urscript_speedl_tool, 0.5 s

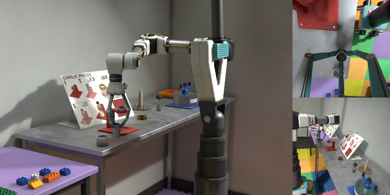R -135 475 1915, 1 100 0, 53 0 -85, 31, tips 0 -21 198, 19 11 199, -19 11 198. Base. Camera 551, 0 18 98, 100 -1 0

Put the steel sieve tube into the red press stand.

speedl(in_tool([0.080, -0.103, -0.163, 0.02, 0.14, -0.42]), a=5)
rq_move(232)
set_thumb([0.000, 0.000, 0.000])
set_index([0.000, 0.000, 0.000])
set_middle([0.000, 0.000, 0.000])
set_base([0.000, 0.000, 0.000])
